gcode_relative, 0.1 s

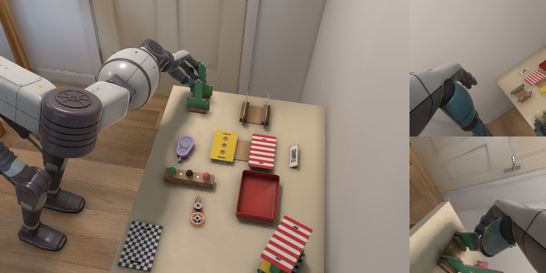R 654 190 869, 64 6 -76, -9 100 1, 0, tips 21 48 153, 30 68 154, 6 68 155. L 706 332 1264, 0 0 -100, -100 0 0, 119, tips 22 14 152, 30 -130 154, 6 -130 154. Base. Camera 940 -887 1885, -15 64 -76, 97 25 2

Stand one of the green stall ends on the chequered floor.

T1 G91 G1 X0.1 Y-0.2 Z15.9
